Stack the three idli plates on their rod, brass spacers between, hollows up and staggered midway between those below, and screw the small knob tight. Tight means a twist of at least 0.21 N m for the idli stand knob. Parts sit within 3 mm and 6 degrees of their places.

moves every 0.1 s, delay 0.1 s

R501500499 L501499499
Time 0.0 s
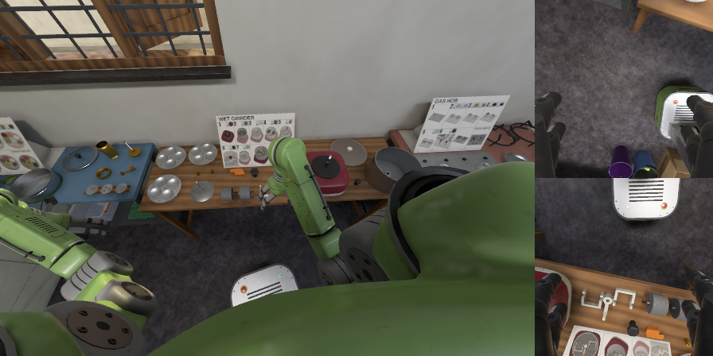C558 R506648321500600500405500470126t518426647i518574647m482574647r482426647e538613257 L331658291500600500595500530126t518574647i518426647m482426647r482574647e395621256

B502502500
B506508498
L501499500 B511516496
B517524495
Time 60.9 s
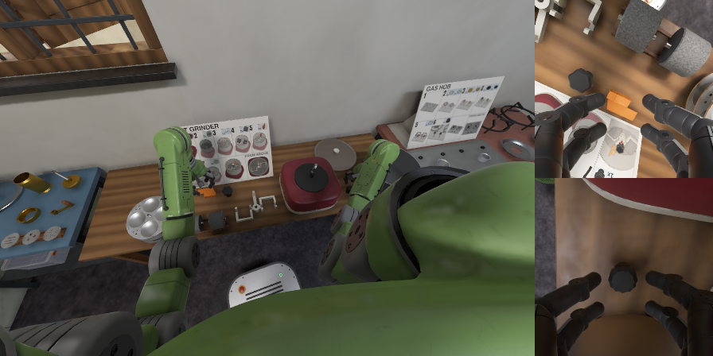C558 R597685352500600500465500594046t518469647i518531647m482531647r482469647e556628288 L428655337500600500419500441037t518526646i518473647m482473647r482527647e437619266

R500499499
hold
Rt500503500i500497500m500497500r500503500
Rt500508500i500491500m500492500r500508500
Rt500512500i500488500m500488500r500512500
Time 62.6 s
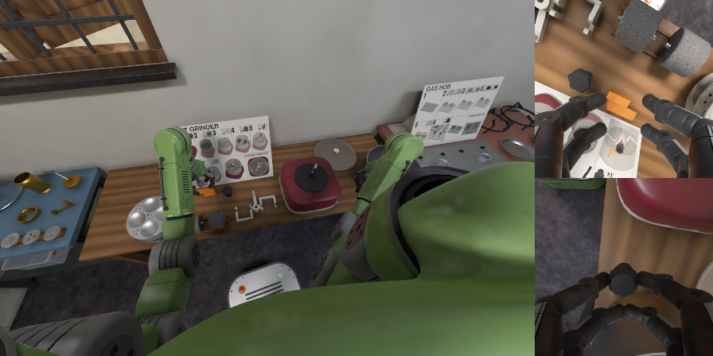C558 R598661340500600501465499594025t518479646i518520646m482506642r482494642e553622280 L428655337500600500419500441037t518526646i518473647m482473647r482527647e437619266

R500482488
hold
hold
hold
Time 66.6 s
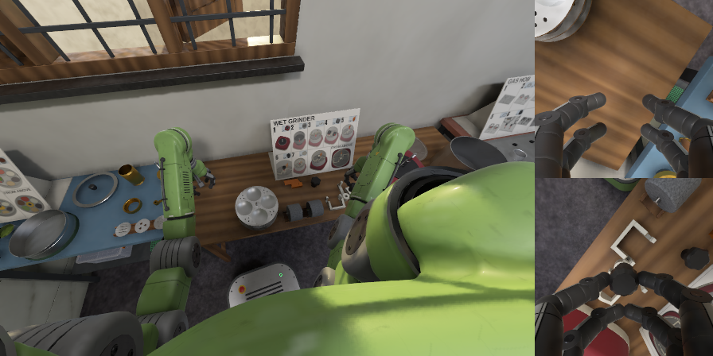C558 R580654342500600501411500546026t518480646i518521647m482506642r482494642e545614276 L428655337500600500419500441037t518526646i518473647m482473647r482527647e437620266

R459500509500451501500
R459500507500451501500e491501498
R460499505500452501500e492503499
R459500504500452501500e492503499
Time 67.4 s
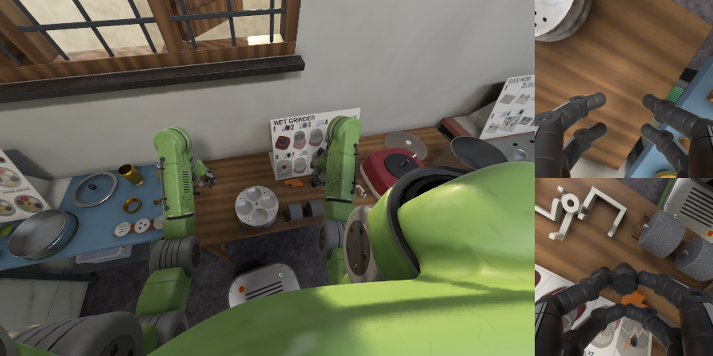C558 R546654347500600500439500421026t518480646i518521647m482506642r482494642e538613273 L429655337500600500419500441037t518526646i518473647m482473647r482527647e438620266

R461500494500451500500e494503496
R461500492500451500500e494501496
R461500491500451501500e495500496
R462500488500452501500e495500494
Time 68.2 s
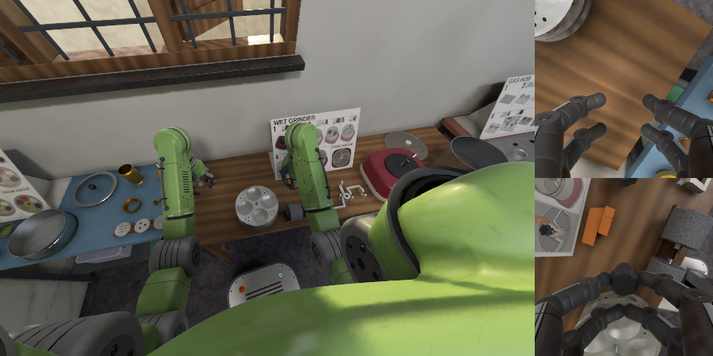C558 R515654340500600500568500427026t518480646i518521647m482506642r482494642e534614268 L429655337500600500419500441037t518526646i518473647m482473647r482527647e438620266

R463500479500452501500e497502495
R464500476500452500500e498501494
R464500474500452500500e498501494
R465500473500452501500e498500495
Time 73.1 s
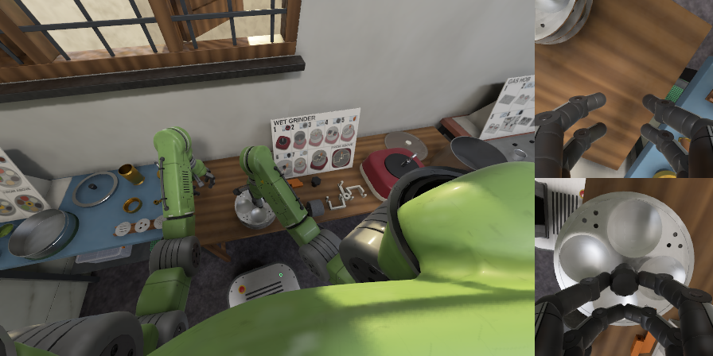C558 R487662327500600500463500593024t518481646i518521646m482505641r482495641e530622268 L429655338501600500419500441037t518526646i518473647m482473647r482527647e438620266

R504502490500556499500
R502502493500536500500
R501502496500515500500
hold
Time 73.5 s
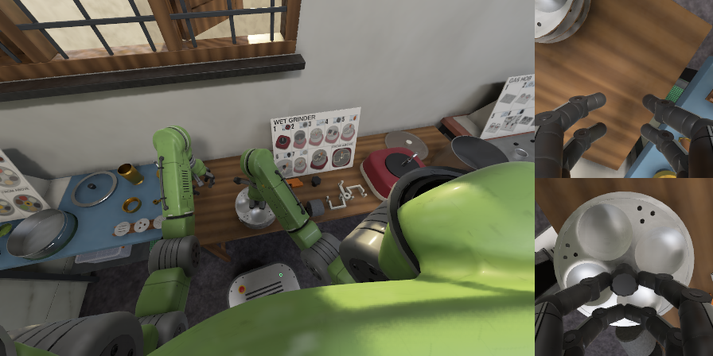C558 R487661324500600500525500597024t518481646i518521646m482505641r482495641e531624266 L429654337501600500419500441037t518526646i518473647m482473647r482527647e438619266

hold
R502501498t500524490i500465483m500480489r500520489
R502500498t500508497i500487496m500493497r500507497
R502499498t500499500i500500501m500501500r500499500
R501498499499495499500t500499500i500501500
R501498502499476500500t500499500i500501500m500501500r500499500
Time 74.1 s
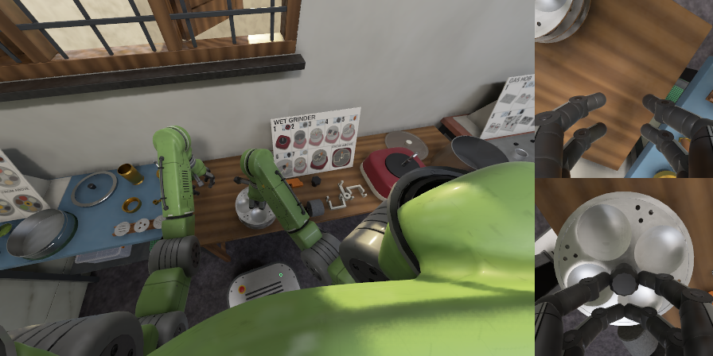C558 R487661324500600500527500596027t518479646i518522647m482506642r482494642e531624266 L429654337501600500419500441037t518526646i518473647m482473647r482527647e438619266

R501499506500455500500t500498500i500501500m500501500r500499500
R499500508500443500500t500494500i500504499m500508501r500492501
R497500508500441500500t500493500i500504499m500514503r500486503
R496499507500441500500t500496500i500503499m500515504r500485504
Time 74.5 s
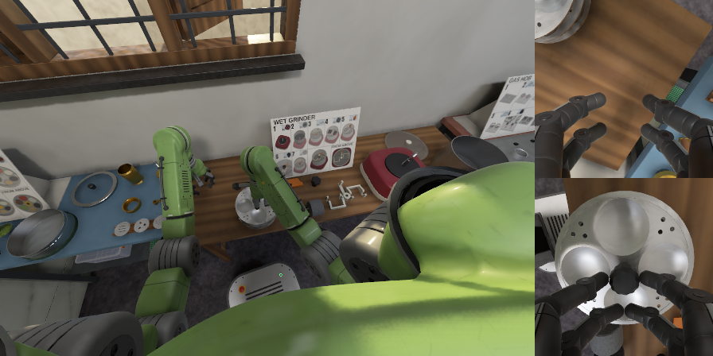C558 R487661326501600500474500597033t518476646i518525647m482509642r482491642e530621267 L429654337500600500419500441037t518526646i518473647m482473647r482527647e438619266

R495499506500441501500t500500501i500501500m500511503r500489503e498488503
R493499504500440501500t500501500m500507502r500493502e498486503 Le500500500
R492499502501441500500t500501500m500504501r500496501
R492500500501441500500
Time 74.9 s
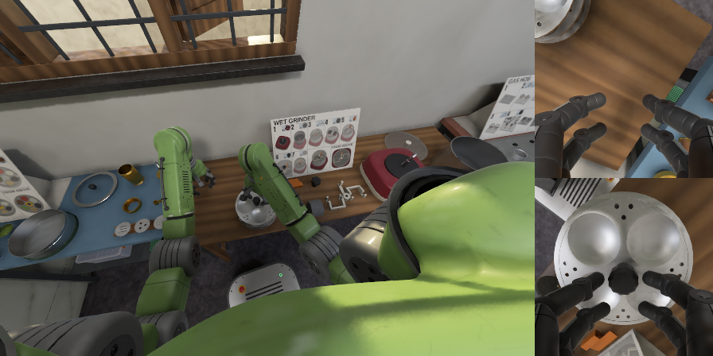C558 R485662329500600500406500535039t518473647i518528646m482525646r482475646e529617269 L429655337501600500419500441037t518526646i518473647m482473647r482527647e438621266

R491500499500441500500
R491499497500441500500m500501500r500499500e497499502
R492499496500441501500e497502501
R494499494500441501500e499504500
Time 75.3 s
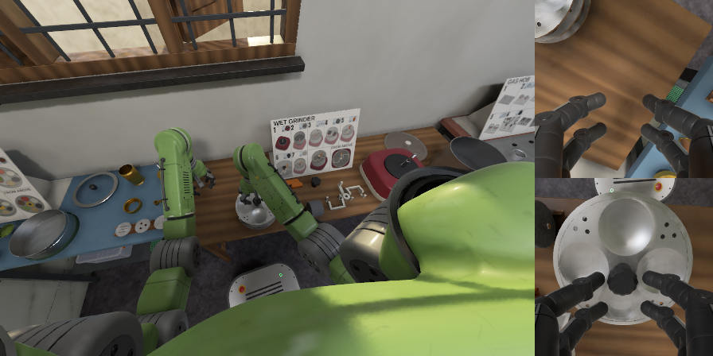C558 R481662329500600500407501463039t518473646i518528647m482526646r482474646e528615270 L429655337501600500419500441037t518526646i518473647m482473647r482527647e438620266

R495499493500441500500e500500499
R496500491500440500500e501500497
R497500490500441500500e502501496
R500500490500441500500e503502495
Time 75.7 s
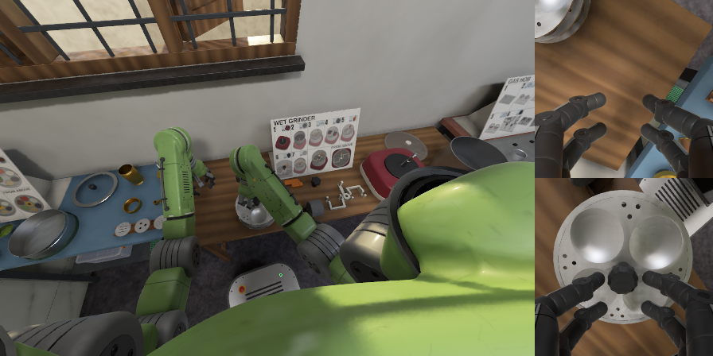C558 R479662327500600500466500406039t518473646i518528647m482527646r482473646e528615269 L429655337501600500419500441037t518526646i518473647m482473647r482527647e438620266

R502499491500441500500e504502495
R503499491500441500500e504501495
R504499491500441500500e505501495
R507499493500440500500e505501495
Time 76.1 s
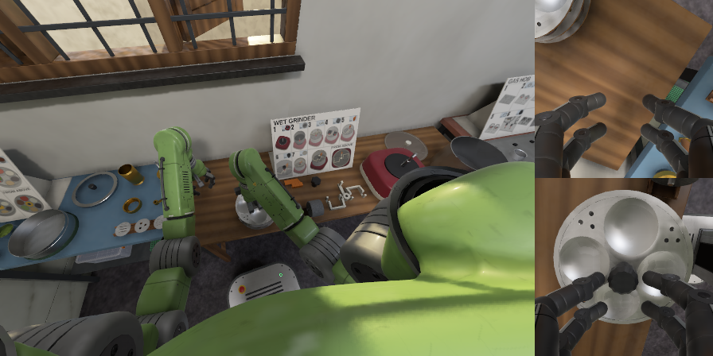C558 R479662323500600500547500412039t518473647i518528647m482527646r482473646e529616267 L429655337501600500419500441037t518526646i518473647m482473647r482527647e438620266

R508500494500440500500e505501495
R509500496500441500500e505501496
R509500498500441500500e504501497
R509499500500441500500e503500498
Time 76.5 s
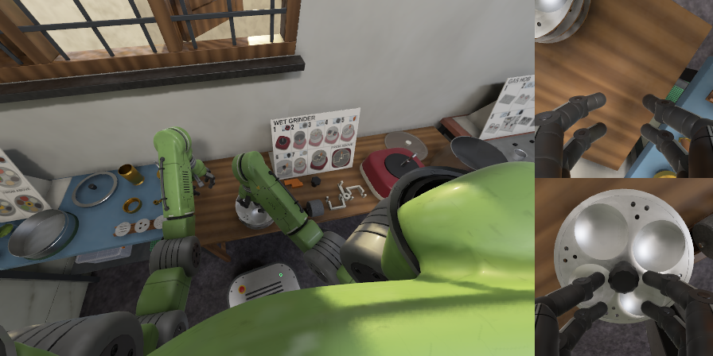C558 R482662321500600500597500477039t518473647i518528647m482527646r482473646e532616264 L429655337501600500419500441037t518526646i518473647m482473647r482527647e438620266

R509499501500441500500e502500498
R508499503500441500500e501499500
R507500504500444500500
R505500503500464500500
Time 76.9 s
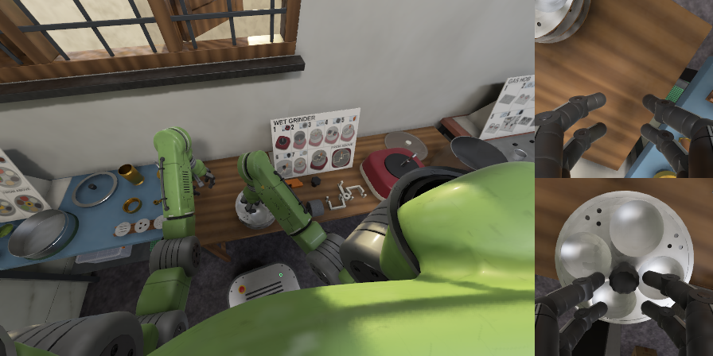C558 R486662322500600500582500557039t518473647i518528647m482527646r482473646e533616263 L429655337501600500419500441037t518526646i518473647m482473647r482527647e438620266

R502500501500485500500
hold
hold
Rt500503500i500497500m500498500r500502500
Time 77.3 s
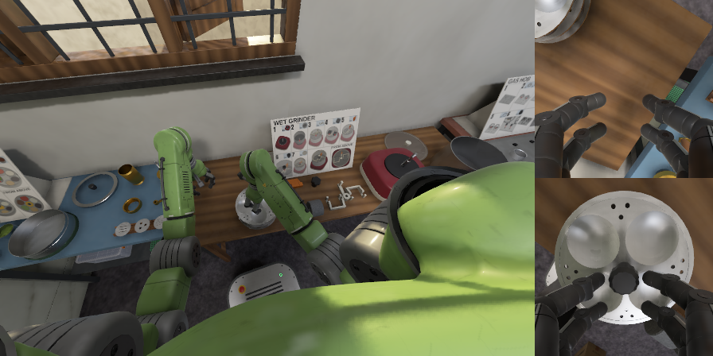C558 R487662323500600499559500581039t518473647i518528647m482527646r482473646e533615263 L429655337501600500419500441037t518526646i518473647m482473647r482527647e438620266

Rt500508500i500492500m500492500r500508500
Rt500503500i500498500m500498500r500502500
Rt500508497i500487496m500487496r500513496
Rt500519492i500472488m500473488r500527488
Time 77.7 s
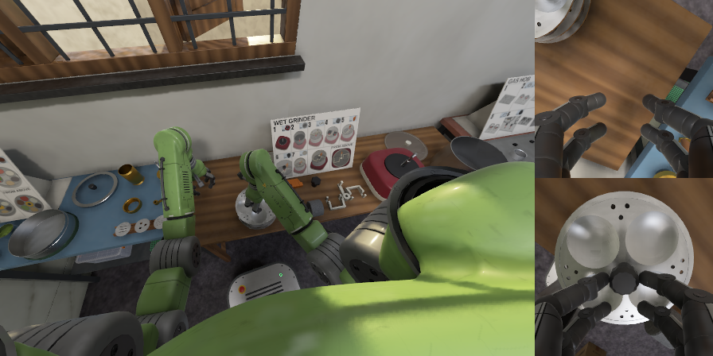C558 R487662323500600500560500580030t518478647i518524647m482522646r482478646e533615263 L429655337501600500419500441037t518526646i518473647m482473647r482527647e438620266

Rt500529486i500459478m500461479r500539479
R500499498500504500500t500529486i500459477m500471483
R498501496500523500500t500530485i500458476m500476486r500524486
R495503494500544500500t500530485
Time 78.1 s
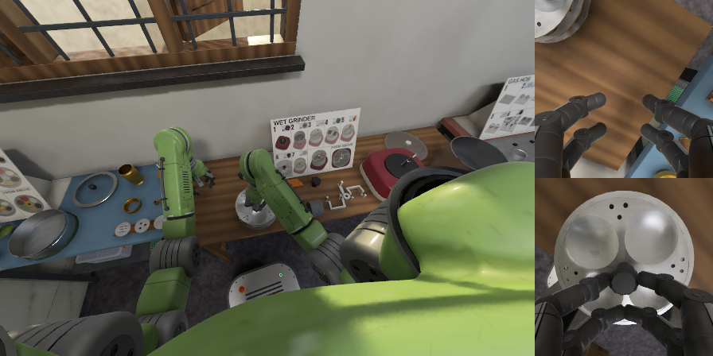C558 R487662323500600499564500577025t518480645i518521646m482505640r482495640e533615263 L429655337501600500419500441037t518526646i518473647m482473647r482527647e438620266

R492503494500556500500
R491503495500559500500r500524485
R490503497500560500500
R490503499499559500500
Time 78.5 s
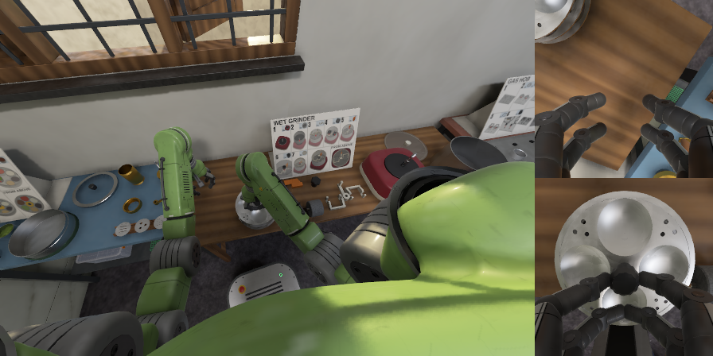C558 R483662321500600500599500510024t518481645i518521645m482505640r482495640e532619264 L428655338500600500419500441037t518526646i518473647m482473647r482527647e437620267

R490503500499559500500e492508508
R490503502499559500500e493503507
R492503504499559500500e493502507
R493502506499559500500e493502508
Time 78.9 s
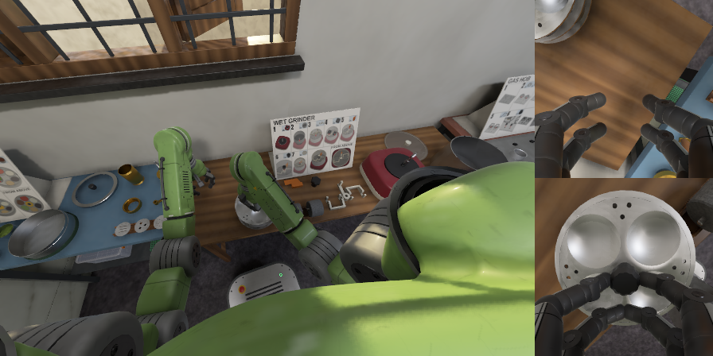C558 R479662323500600500567500425024t518481645i518521645m482505640r482495640e528622268 L428655338500600500419500441037t518526646i518473647m482473647r482527647e437620266

R495503507499559500500e494502507
R496503508500559501500e495502507
R499503508500559501500e496502506
R501503509500559500500e497502506
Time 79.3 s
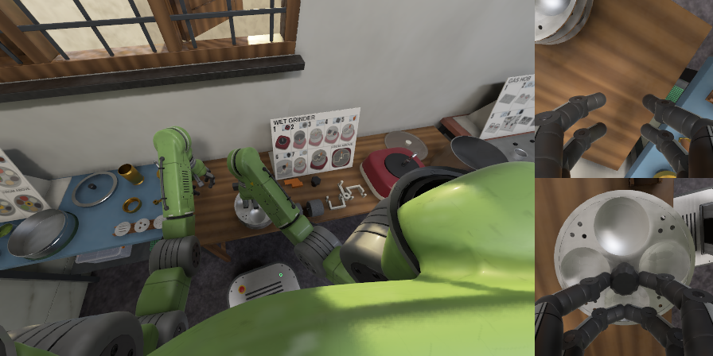C558 R478662326500600500500500400024t518481645i518521645m482505640r482495640e527622270 L428654338500600500419500441037t518526646i518473647m482473647r482527647e438620267

R504503509500559500500e498502505
R505503508500559500500e499502504
R508503506500559500500e501502502
R509503505500559500500e502501500
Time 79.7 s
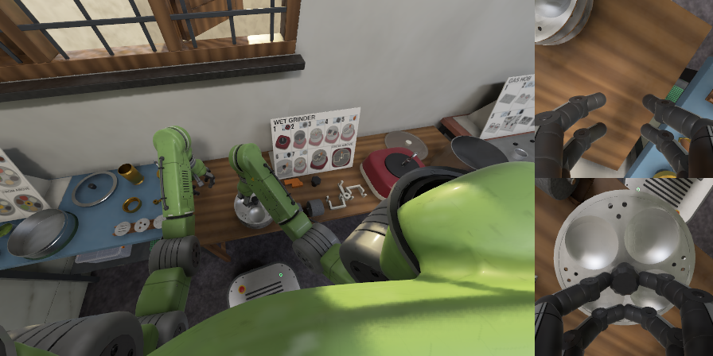C558 R479662330500600500426500433024t518481645i518521645m482505640r482495640e526621272 L429654338501600500419500441037t518526646i518473647m482473647r482527647e438619267

R510503504500559500500e504502499
R511503502501559500500e504503497
R511503500501559500500e505502495
R512503497500560500500e506501494
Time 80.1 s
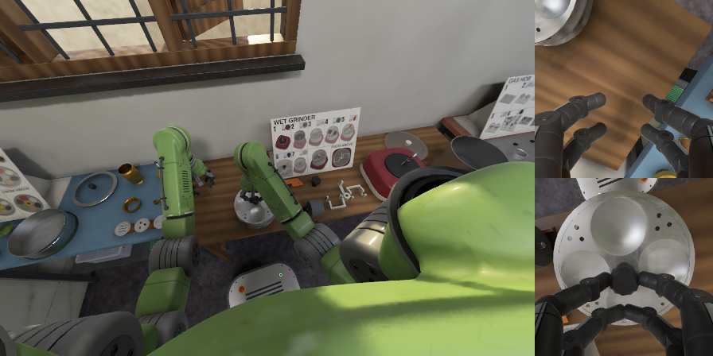C558 R483662331500600500400500509024t518481645i518521645m482505640r482495640e527622272 L429654338501600500419500441037t518526646i518473647m482473647r482527647e438619267

R511503495500560500500e506501493
R510503494500559499500e506503493
R509503492500559499500e505502493
R508503491500559499500
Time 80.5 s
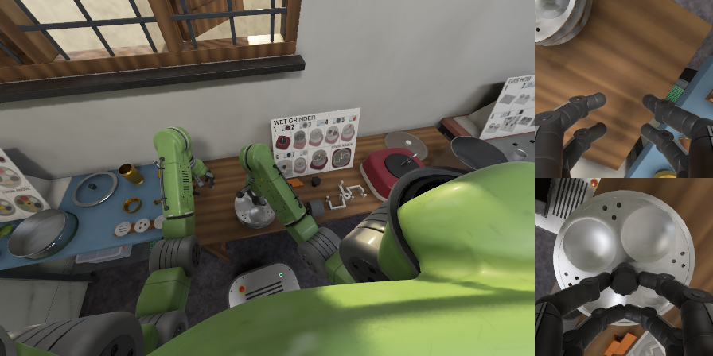C558 R486662329500600500440500580024t518481645i518521645m482505640r482495640e529622269 L429654338501600500419500441037t518526646i518473647m482473647r482527647e438620266

R505503490500559499500
R503503489500555499500
R502503492500536500500
R502503496500515500500
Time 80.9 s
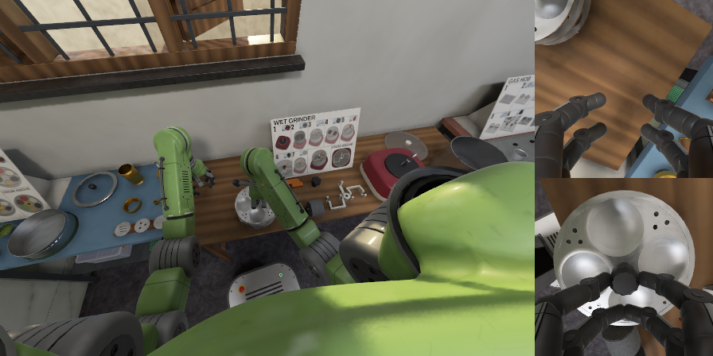C558 R487662325500600500515500599024t518481645i518521645m482505640r482495640e531625267 L429655337501600500419500441037t518526646i518473647m482473647r482527647e438620266

hold
hold
R502502498499500499500t500522490i500466484m500481489r500519489
R502500498t500508497i500487496m500493497r500507497
R502500498t500499500i500500501m500501500r500499500
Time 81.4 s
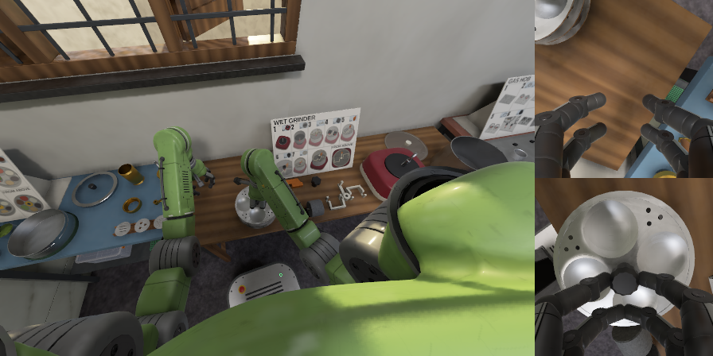C558 R487662325500600500521500598025t518481645i518521646m482505641r482495641e531626267 L429655337501600500419500441037t518526646i518473647m482473647r482527647e438620266

R502499499500496499500t500499500i500501500
R501499502500477500500t500499500i500501500m500501500r500499500
R501499505500456500500t500498500i500501500m500501500r500499500
R499499507500444500500t500495500i500504499m500507501r500493501e498487503 Le500501501
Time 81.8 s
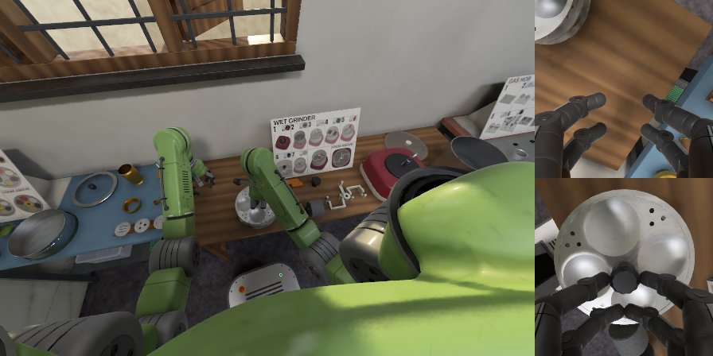C558 R488662325500600500509500600030t519478646i518524646m482507641r482493641e531625267 L429655337501600500419500441037t518526646i518473647m482473647r482527647e438620266

R497500507500442500500t500494500i500505499m500514503r500486503
R495500507500442500500t500497501i500504500m500515504r500485504
R494500506500442500500i500501501m500512504r500488504
R492498504500441500500i500498501
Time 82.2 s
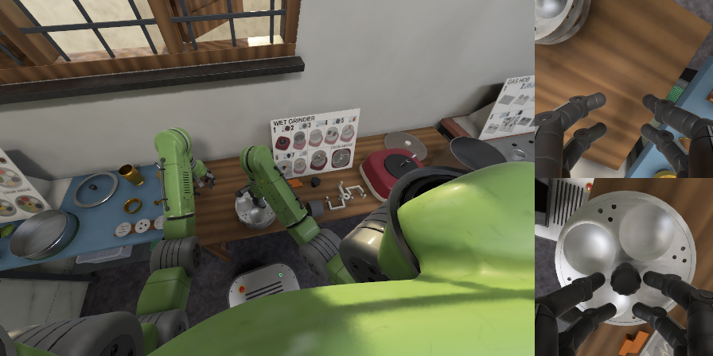C558 R487663329501600500434501575040t519473646i518529646m482519644r482481644e530621268 L429656337500600500419500441037t518526646i518473647m482473647r482527647e438621266

R492499502500442501500m500504501r500496501
R492499500500442501500
R492500499501442501500
R492499497501441500500
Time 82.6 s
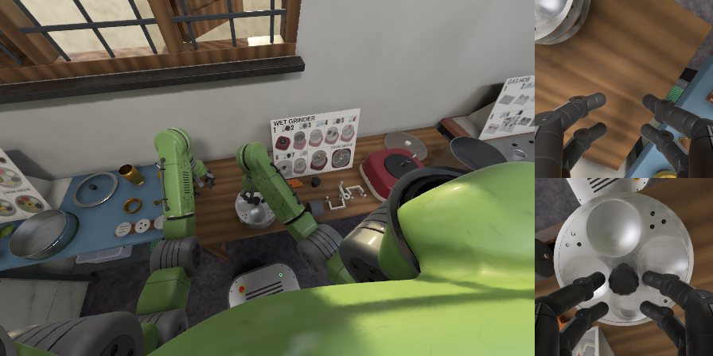C558 R483663330500600500400500502038t519473647i518527647m482526646r482474646e528617270 L429655337501600500419500441037t518526646i518473647m482473647r482527647e438621266

R492499495500442500500
R493499494500442500500m500501500e499499500
R495500493500442500500e499504499
R496500492500442500500e501502497
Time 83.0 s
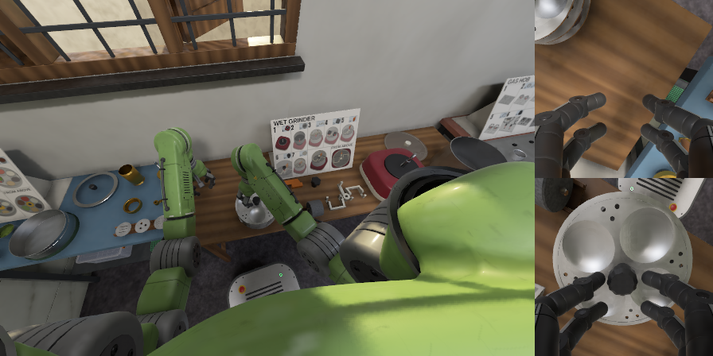C558 R480663329500600500431500428038t519473647i518527647m482526646r482474646e528615270 L429655337501600500419500441037t518526646i518473647m482473647r482527647e438620266

R498499491500442500500e502500496
R500500490500442500500e503502495
R501500490500442500500e504503495
R503499491500442500500e504502495
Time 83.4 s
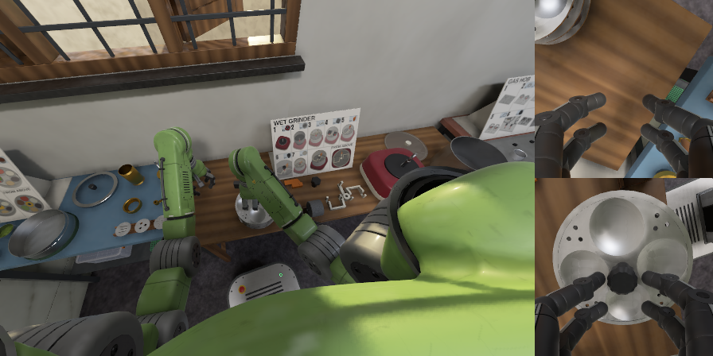C558 R479662325500600500507500400038t519473647i518527647m482527646r482474646e528615268 L429655337501600500419500441037t518526646i518473647m482473647r482527647e438620266

R505499492500442500500e505501495
R506499493500442500500e505501495
R507500494499442500500e505501495
R508499496499442500500e504501496
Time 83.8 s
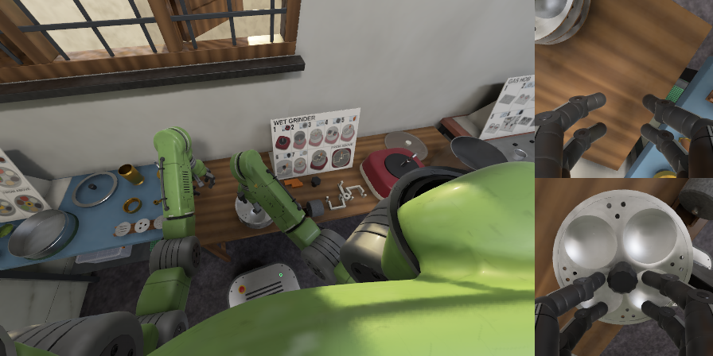C558 R480662322500600500578500437038t519473647i518527647m482527646r482474646e530616266 L429655337501600500419500441037t518526646i518473647m482473647r482527647e438620266

R509500498500442500500e504500496
R509500500500441500500e504501497
R509500501500441500500e503501498
R508500503500442500500e502499499
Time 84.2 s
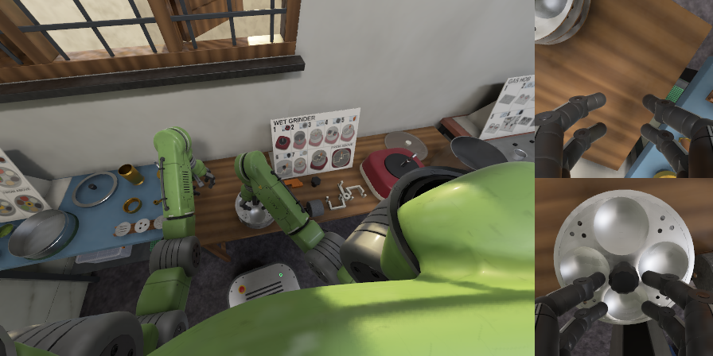C558 R484662322500600500599500515038t519473647i518527647m482527646r482474646e532616264 L429655337501600500419500441037t518526646i518473647m482473647r482527647e438620266

R507499504500446500500e501497500
R505499502500465500500
R502500500500486500500
R500500499500497500500
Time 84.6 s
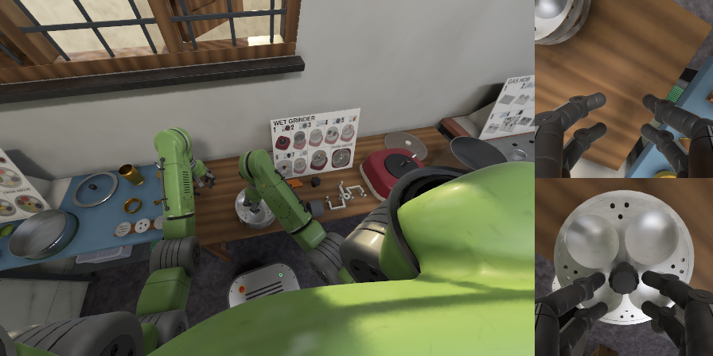C558 R486662323500600500564500577038t519473647i518527647m482527646r482474646e533616264 L429655337501600500419500441037t518526646i518473647m482473647r482527647e438620266

hold
hold
Rt500503500i500497500m500498500r500502500
Rt500508500i500491500m500492500r500508500
Rt500503500i500498500m500498500r500502500
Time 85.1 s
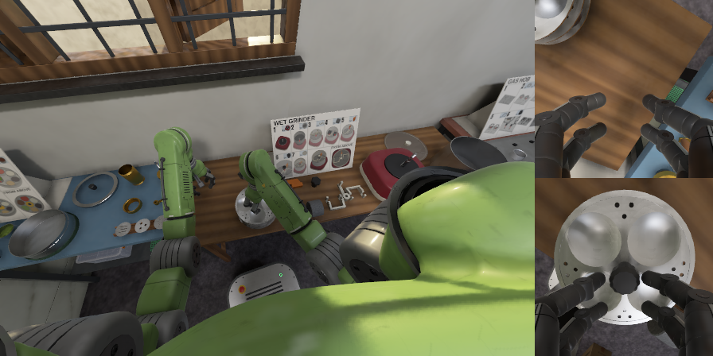C558 R486663323500600499563500577036t519474647i518526647m482527646r482474646e533616264 L429655337501600500419500441037t518526646i518473647m482473647r482527647e438620266

Rt500508498i500488496m500488497r500512497
Rt500518492i500472487m500474489r500526489
Rt500528486i500459477m500462479r500538479
R500499499500504500500t500528485i500459476
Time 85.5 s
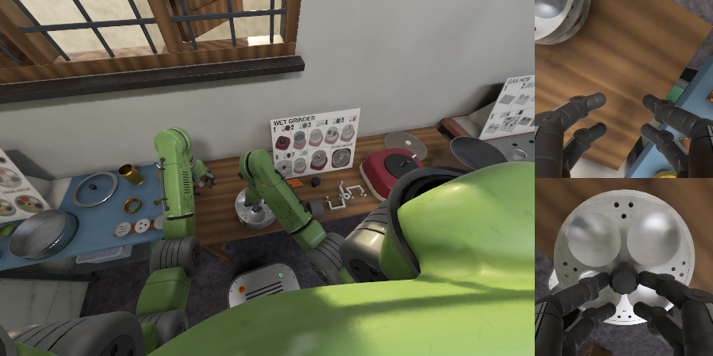C558 R486663323500600499563500577026t519480646i518522646m482512643r482489643e533616264 L429655337501600500419500441037t518526646i518473647m482473647r482527647e438620266

R497501496500523500500t500530485i500456476m500476486r500524486
R494502494501544500500t500530485
R492502494501556500500
R491502496500558500500i500456475r500524485
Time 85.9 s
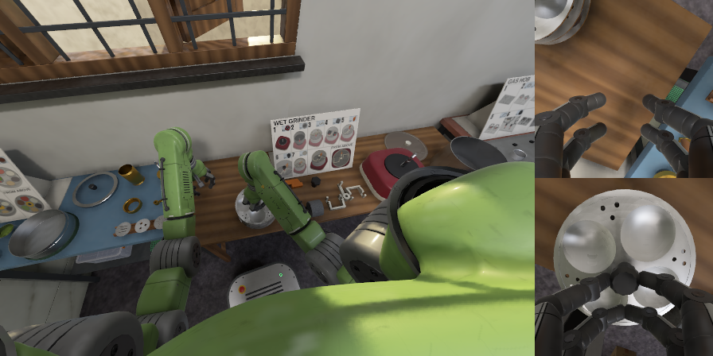C558 R485663322500600500584500554025t518481645i518521646m482505640r482495640e532618264 L429655337501600500419500441037t518526646i518473647m482473647r482527647e438620266

R491502498499558500500
R490502499499559500500
R490502501499559500500e493508507
R491502503500558500500e494504507
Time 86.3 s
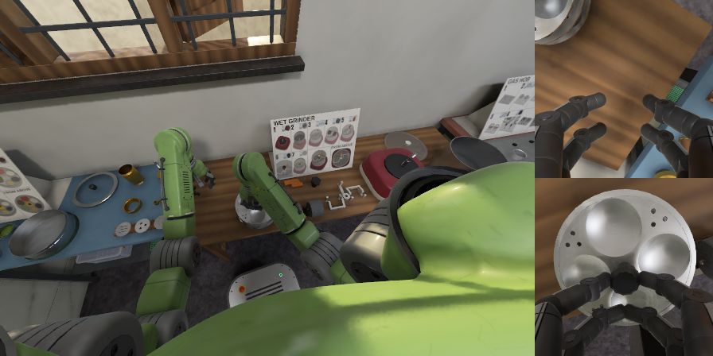C558 R481663322500600500594500465025t519481645i518522646m482505640r482496640e529623267 L428655338500600500419500441037t518526646i518473647m482473647r482527647e438620266

R493502505500558500500e494502507
R494502506500559500500e494502507
R495502507500559501500e494501507
R497502508500559501500e495502507
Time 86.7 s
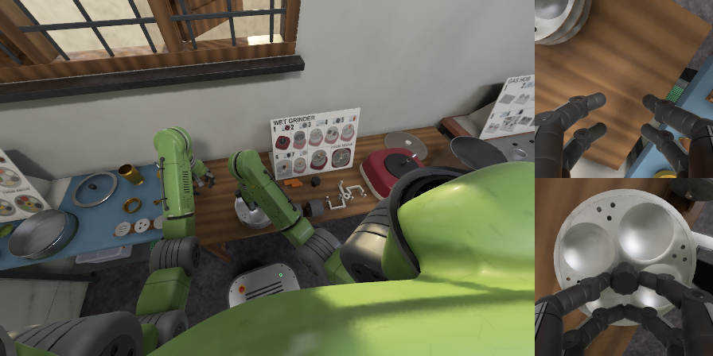C558 R478663324500600500547500412024t519481645i518522646m482505640r482496640e527623269 L428655338500600500419500441037t518526646i518473647m482473647r482527647e438620266

R499502508500558501500e496502507
R501502509500559500500e497501506
R503502508500559500500e498501505
R505502508500559500500e499502504
